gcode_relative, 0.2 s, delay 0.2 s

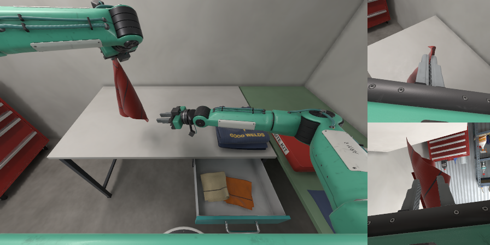R 617 111 1019, 29 91 -30, -95 30 0, 29. L 688 273 1280, 60 59 -55, 70 -71 1, 2. Base. Head 0 45. Camera 138 1 1470, 70 0 -71, 0 -100 0

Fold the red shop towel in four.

T2 G91 G1 X0.0 Y0.0 Z0.0 A0.0 B0.0 C0.0 S2.5
